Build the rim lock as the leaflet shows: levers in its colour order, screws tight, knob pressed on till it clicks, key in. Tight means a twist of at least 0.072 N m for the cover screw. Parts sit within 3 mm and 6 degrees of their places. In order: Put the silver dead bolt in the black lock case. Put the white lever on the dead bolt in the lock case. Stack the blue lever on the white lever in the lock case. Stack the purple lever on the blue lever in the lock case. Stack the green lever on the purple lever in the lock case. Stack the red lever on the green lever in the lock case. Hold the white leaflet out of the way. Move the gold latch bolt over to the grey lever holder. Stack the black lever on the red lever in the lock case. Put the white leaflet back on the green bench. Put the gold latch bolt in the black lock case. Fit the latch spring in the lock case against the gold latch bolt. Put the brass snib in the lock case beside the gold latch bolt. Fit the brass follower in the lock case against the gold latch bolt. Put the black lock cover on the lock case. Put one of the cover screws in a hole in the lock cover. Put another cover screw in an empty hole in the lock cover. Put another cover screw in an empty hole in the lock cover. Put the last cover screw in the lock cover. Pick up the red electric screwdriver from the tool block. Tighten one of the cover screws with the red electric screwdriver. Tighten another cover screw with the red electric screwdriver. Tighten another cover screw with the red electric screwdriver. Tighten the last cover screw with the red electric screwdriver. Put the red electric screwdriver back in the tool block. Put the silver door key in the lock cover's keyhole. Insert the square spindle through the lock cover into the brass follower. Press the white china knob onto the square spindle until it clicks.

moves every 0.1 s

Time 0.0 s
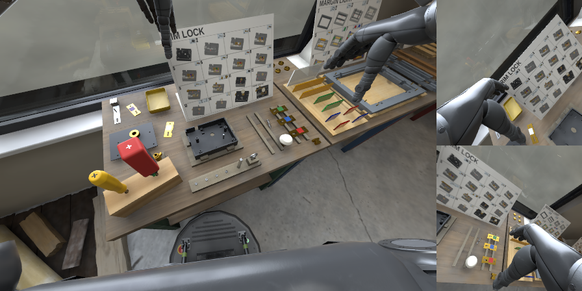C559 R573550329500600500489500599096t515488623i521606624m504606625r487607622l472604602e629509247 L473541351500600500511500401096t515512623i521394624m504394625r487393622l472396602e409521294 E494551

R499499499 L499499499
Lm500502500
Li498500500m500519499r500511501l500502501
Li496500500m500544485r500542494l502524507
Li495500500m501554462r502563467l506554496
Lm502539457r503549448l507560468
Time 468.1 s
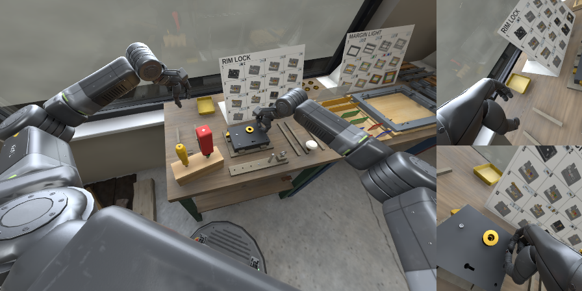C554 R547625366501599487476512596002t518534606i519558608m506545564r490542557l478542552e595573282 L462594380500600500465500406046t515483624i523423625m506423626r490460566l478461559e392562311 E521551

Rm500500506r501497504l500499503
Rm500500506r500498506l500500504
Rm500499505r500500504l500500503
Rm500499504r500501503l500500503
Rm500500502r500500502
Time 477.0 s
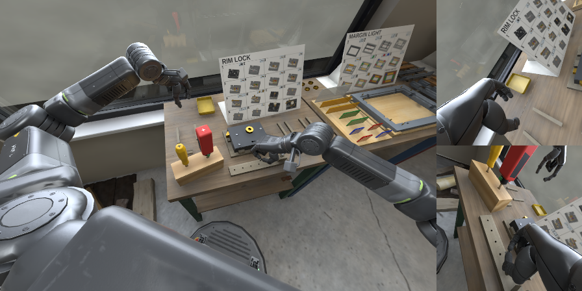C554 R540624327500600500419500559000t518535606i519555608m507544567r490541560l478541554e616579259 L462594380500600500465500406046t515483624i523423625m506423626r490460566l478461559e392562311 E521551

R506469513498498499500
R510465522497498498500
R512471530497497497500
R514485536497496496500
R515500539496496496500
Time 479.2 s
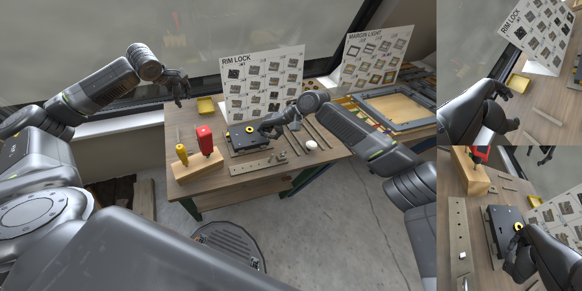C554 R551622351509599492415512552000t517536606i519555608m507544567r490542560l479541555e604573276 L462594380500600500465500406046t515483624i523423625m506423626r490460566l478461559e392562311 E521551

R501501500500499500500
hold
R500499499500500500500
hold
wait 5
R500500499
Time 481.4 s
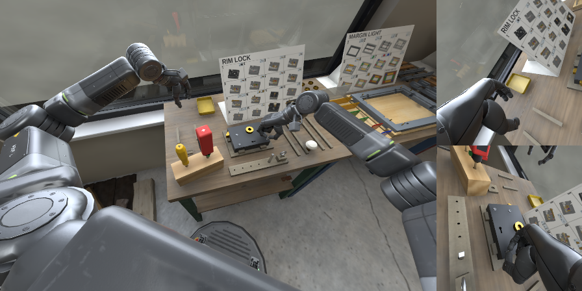C554 R551623352509599492415512551000t517536606i519555608m507544567r490542560l479541555e603573276 L462594380500600500465500406046t515483624i523423625m506423626r490460566l478461559e392562311 E521551

R500500500
hold
R500500499
R501500499
R501500499
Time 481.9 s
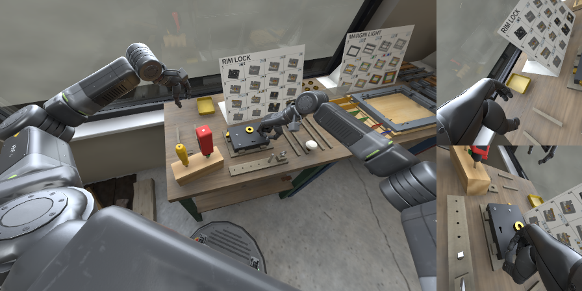C554 R551624352509599492415512551000t517536606i519555608m507544567r490542560l479541555e603573277 L462594380500600500465500406046t515483624i523423625m506423626r490460566l478461559e392562311 E521551

R501500499
R500501499
R500501499
R500501499
R501501499
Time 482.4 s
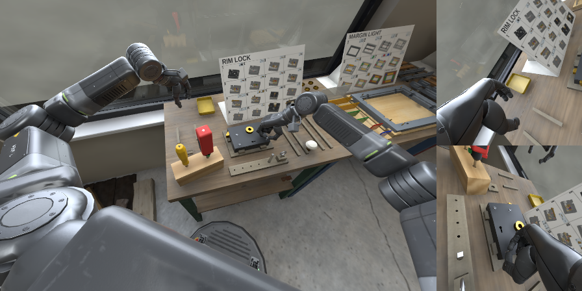C554 R551625352509599492415512551000t517536606i519555608m507544567r490542560l479541555e603574277 L462594380500600500465500406046t515483624i523423625m506423626r490460566l478461559e392562311 E521551

R501501498
R501501498
R501501499
hold
R501498499
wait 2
Ri501496498m500499501r500499500
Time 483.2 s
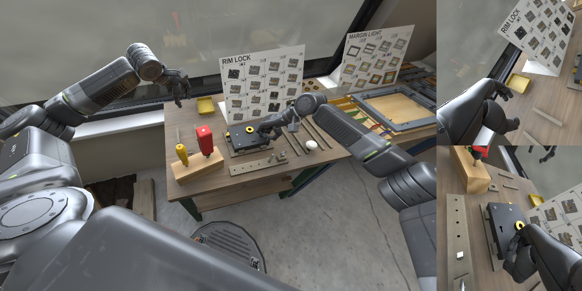C554 R551625352509599492415512551000t518538605i519555608m507544568r490541560l479541555e602574276 L462594380500600500465500406046t515483624i523423625m506423626r490460566l478461559e392562311 E521551

R501499498
hold
Rt500499500i500497499r500500501
Rt500498500i500501499m500500502r500500502l500500502
R501499498t500496501i500504499m500501504r500498503l500500503
Rt500496501i500505499r500498503l500500502
Ri499504500m500500502r500499503l500500502
Rm500499503
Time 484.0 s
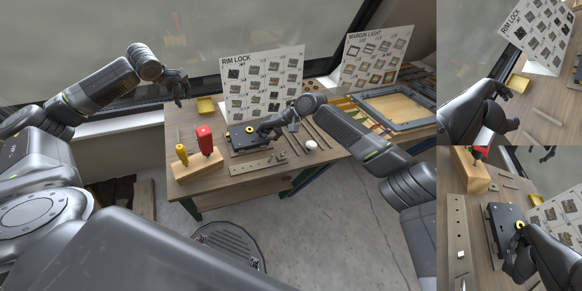C554 R551625352509599492415512551003t518534606i518560607m507544572r490539564l478540558e603574277 L462594380500600500465500406046t515483624i523423625m506423626r490460566l478461559e392562311 E521551

Rt500499500m500500502l500499501
Rr500501501
Rl500499501
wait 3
R500497499
R500494499
R499489500
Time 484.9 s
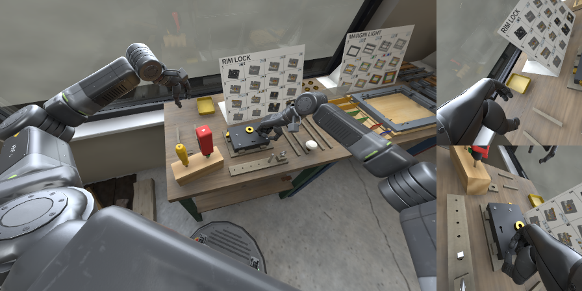C554 R551624352509599492415512551004t518533606i518561608m507544574r490540566l478539559e603574277 L462594380500600500465500406046t515483624i523423625m506423626r490460566l478461559e392562311 E521551

R499484500
R499479500501500501500
R499476500502500502500
R499477500504500503500
R500482500505500504500
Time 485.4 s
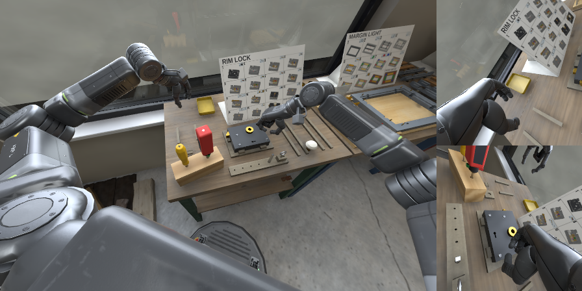C554 R550615353506600495415508552004t518533606i518561608m507544574r490540566l478539559e604570277 L462594380500600500465500406046t515483624i523423625m506423626r490460566l478461559e392562311 E521551

R501488499505500504500
R501493498505500504500
R501497498504500504500
hold
hold
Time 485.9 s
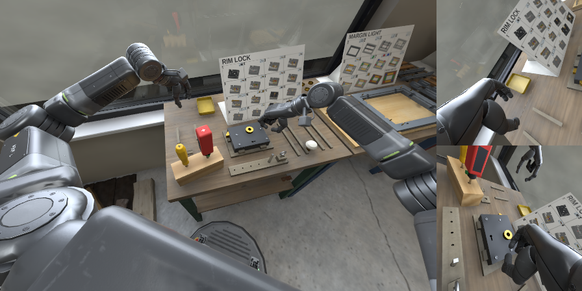C554 R550611353500600502415499552004t518533606i518561608m507544574r490540566l478539559e607572274 L462594380500600500465500406046t515483624i523423625m506423626r490460566l478461559e392562311 E521551

hold
Rt500499501i500502502m499500501
Rt500493508i498510511m499500511r500499505l501499501
Rt500478517i498526517m498509532r499501525l502497513
Rt501465516i501536513m498538546r497527549l499509538
Rt499466508i503528505m497559536r497555548l493542546
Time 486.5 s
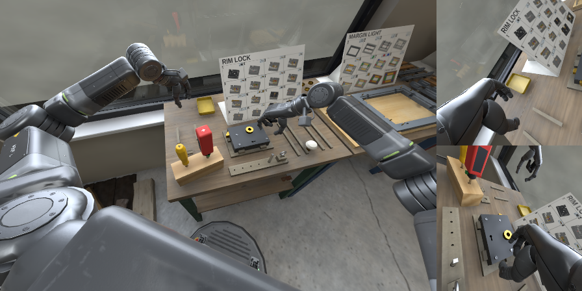C554 R550611353500600502415499552046t518511623i516589625m504555609r489543596l480536578e607572274 L462594380500600500465500406046t515483624i523423625m506423626r490460566l478461559e392562311 E521551

Rt498477500i505516499m500550516r498562525l491562527
Rt497489498i503507498m501524501r500535505l495552503
Ri502503499m501509499r501515498
Rr500507499l501509496
R498497498t500505501i500491501m500493500r500496499l501492504
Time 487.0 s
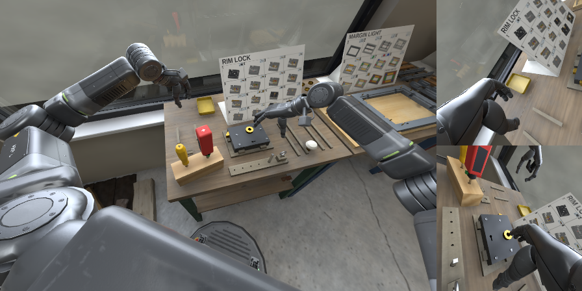C554 R550611353500600502415499552096t515488623i521606624m504606625r488605622l472602603e607572274 L462594380500600500465500406046t515483624i523423625m506423626r490460566l478461559e392562311 E521551

R493494496500502500500t500511501i500485501m500487500r500489500l500491504
R484488492500504500500t500515501i500486500m500487500r500489500l500491504
R474482487500507500500t500513500i500488500m500488500r500489500l500492502
R465476483500509500500t500511500i500494500m500494500r500490500l500493502e499487505
R459473480500511500500t500506500i500495500m500495500r500495500
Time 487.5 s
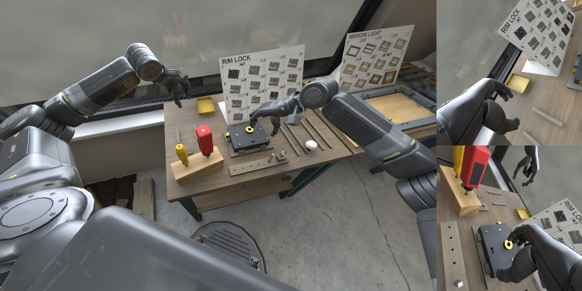C554 R540605349500600501420499559066t515506624i521585625m504588625r488588622l472588609e607569275 L462594380500600500465500406046t515483624i523423625m506423626r490460566l478461559e392562311 E521551

R455469479500512500500t500502500i500498500m500499500r500496500
R454470479500512500500t500506500i500496500m500498500r500498500
R454469479500512501500t500501500i500499500m500500501
R454469478500512501500t500505500i500498500m500498500
R455469478500512501500t500499500i500501500m500498500
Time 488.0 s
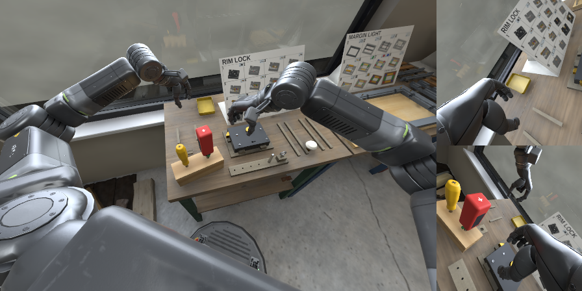C554 R516590338500600502434499575058t515511624i521582625m504586625r488584622l472586610e599561283 L462595380500600500465500406046t515483624i523423625m506423626r490460566l478461559e392562311 E521551

R455469479500512500500
R455469479500511500500
R454469479500511500500i500501500
R459475480500511501500e460473516
R465482483500509501500e466470511
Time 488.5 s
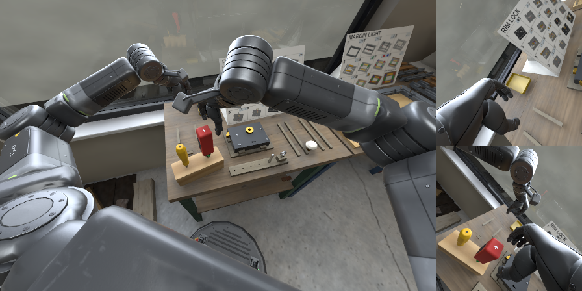C554 R492575328500600502451499587058t515511624i521583625m504584625r488584622l472586610e580548293 L463595380500600500465500406046t515483624i523423625m506423626r490460566l478461559e392562311 E521551

R476492488500506500500e479471505
R486501492500504500500e488480502
R494506496e493491501
R499507498e498495500
R500504499e501494499
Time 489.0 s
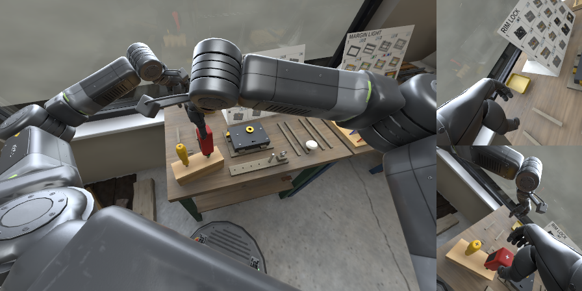C554 R485575325501600502457499590058t515511624i521583625m504584625r488584622l472586610e574539294 L463594380500600500465500406046t515483624i523423625m506423626r490460566l478461559e392562311 E521551

R501501498
hold
hold
hold
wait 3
R501500500500501500500
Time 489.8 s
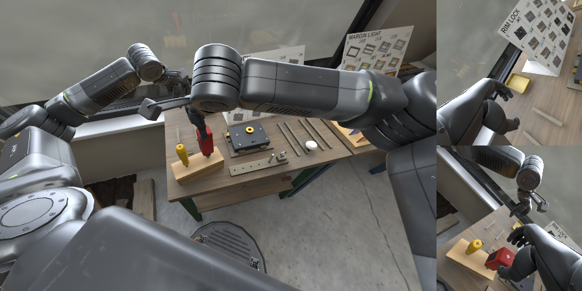C554 R485576325500600502457499590058t515511624i521583625m504584625r488584622l472586610e575538294 L463595380500600500465500406046t515483624i523423625m506423626r490460566l478461559e392562311 E521551

R502502500499502501500e501493499
R502506500499502501500e501493499
R502509500e502496499
R502513500500501500500e501509501
R501514500e499514502
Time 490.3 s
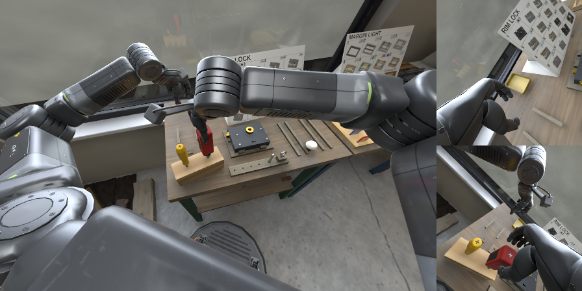C554 R486581325500600500459499591058t515511624i521583625m504584625r488584622l472586610e576537294 L463594380500600500465500406046t515483624i523423625m506423626r490460566l478461559e392562311 E521551

R500515499
R500514499
R501514498
R501514499
R501514499
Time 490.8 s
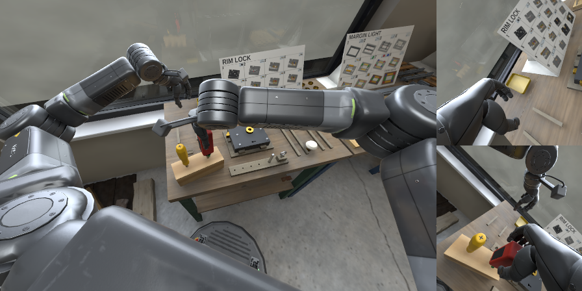C554 R486589325500600500459499591058t515511624i521583625m504584625r488584622l472586610e576543294 L463594380500600500465500406046t515483624i523423625m506423626r490460566l478461559e392562311 E521551

R500515499
R500515499
R500514499
R501510499
R501507499
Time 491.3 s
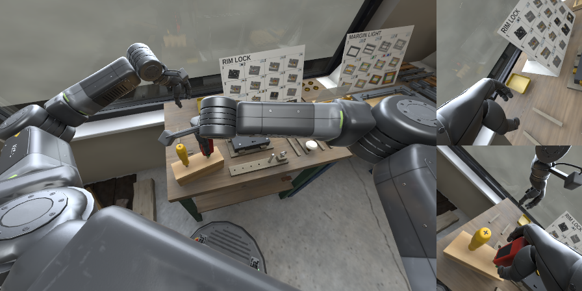C554 R486596326500600500459499591058t515511624i521583625m504584625r488584622l472586610e576548295 L463594380500600500465500406046t515483624i523423625m506423626r490460566l478461559e392562311 E521551

hold
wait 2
Rt500503500i500497500m500497500r500497500l500499500
Rt500505500i500495500m500495500r500495500l500496500
Rt500505500i500495500m500495500r500495500
Rt500504500i500495500m500495500r500495500l500497499
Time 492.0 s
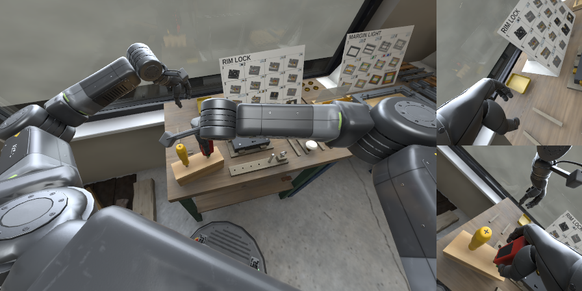C554 R486597326500600500459499591050t515515624i521579625m504580625r488580622l472583610e576549295 L463594380500600500465500406046t515483624i523423625m506423626r490460566l478461559e392562311 E521551

Rt500504500i500495500m500495500r500495500l500497500
Rt500504500i500496500m500495500r500495500l500496500
Rt500504500i500496500m500495500r500495500l500495500
Rt500499500i500496500m500495500r500495500
Ri500496500m500498500r500498500l500496500
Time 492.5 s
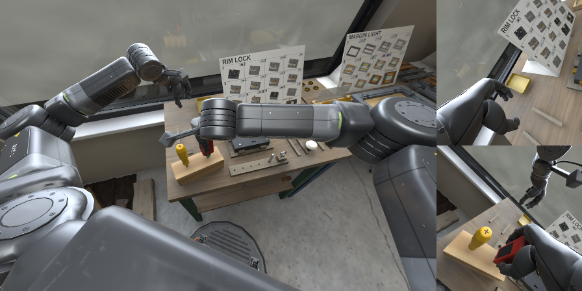C554 R486597326500600500459499591040t515517625i521572625m504572625r488573622l472576609e576549295 L463594380500600500465500406046t515483624i523423625m506423626r490460566l478461559e392562311 E521551

Ri500496500m500501500r500500499l500495500
Rt500501500i500501500m500499500r500499500l500495500
Rt501517497i500493498m500495498r500498500l500495500
Rt502533491i500485496m500491497r500496499
Rt504542485i499479493m500488496r500494498
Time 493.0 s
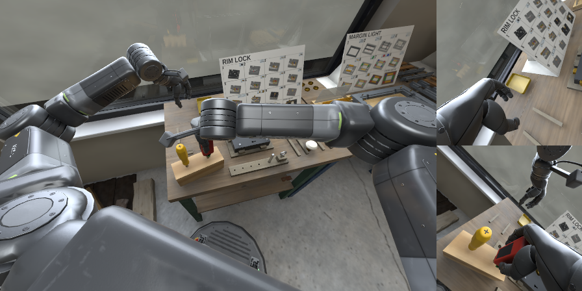C554 R486597326500600500459499591037t516519624i521570625m504571625r488571622l472569609e576549295 L463594380500600500465500406046t515483624i523423625m506423626r490460566l478461559e392562311 E521551

Ri499478493r500494498
Rt503540485i499477493m500486496l501498500
hold
Rt502540485i500476493r501495499
hold
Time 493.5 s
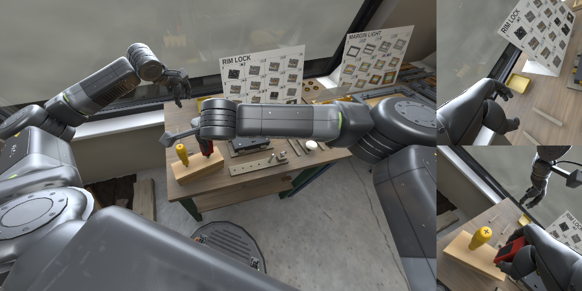C554 R486597326500600500459499591036t517520624i520571625m503570625r487570621l473567609e576549295 L463594380500600500465500406046t515483624i523423625m506423626r490460566l478461559e392562311 E521551

hold
hold
R501497498
R501494498
R500488499
R500482498t501540485
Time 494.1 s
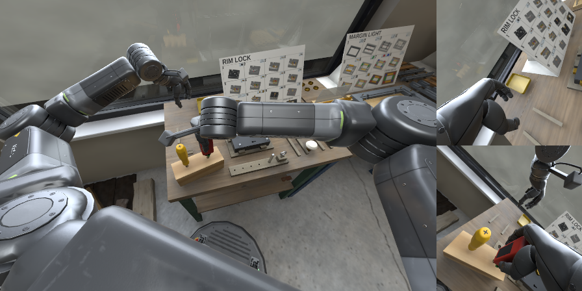C554 R486595325499600500459499591036t517520624i520570625m504570625r488570621l473567609e576548294 L463594380500600500465500406046t515483624i523423625m506423626r490460566l478461559e392562311 E521551

R500479498e499485500
R501477498e498484500
R501477499e499479499
R501478498e497475498
R500477498t500540484e498474497
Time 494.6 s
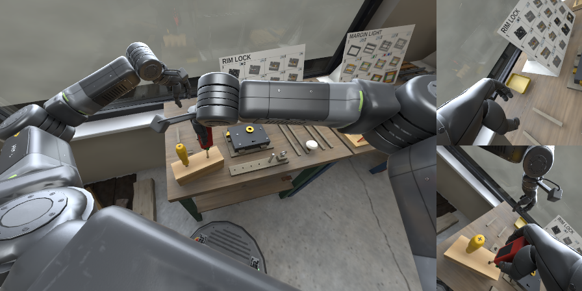C554 R486584325500600501459499591036t516520624i520570625m504570625r488570621l473567609e576538294 L463594380500600500465500406046t515483624i523423625m506423626r490460566l478461559e392562311 E521551

R500478498e499474496
R501479499e499473495
R501481499e499480496
R501485498e498489498
R500490498e498495499
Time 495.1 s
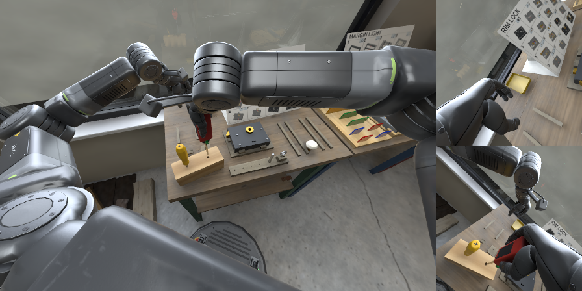C554 R486575325500600500459499591036t516520624i520570625m504570625r488571621l473567609e576528292 L463594380500600500465500406046t515483624i523423625m506423626r490460566l478461559e392562311 E521551

hold
hold
hold
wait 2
Rt500540485
hold
